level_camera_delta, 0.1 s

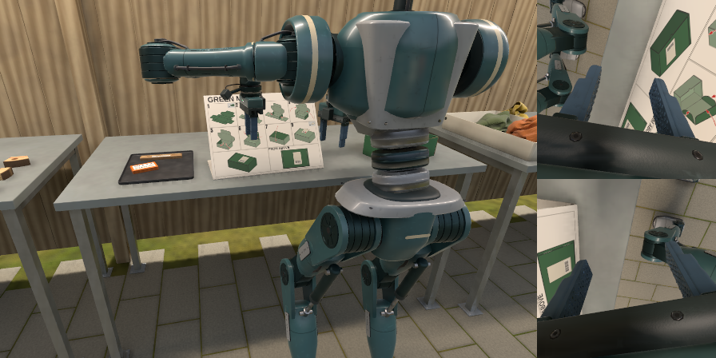R 220 335 1048, -1 100 0, 60 0 -80, 77. L -53 303 1013, 1 100 -1, -32 1 95, 51. Base. Camera 475, 0 42 91, 100 -1 0

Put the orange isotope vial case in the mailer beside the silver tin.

R500500500 L500500500 B501534497
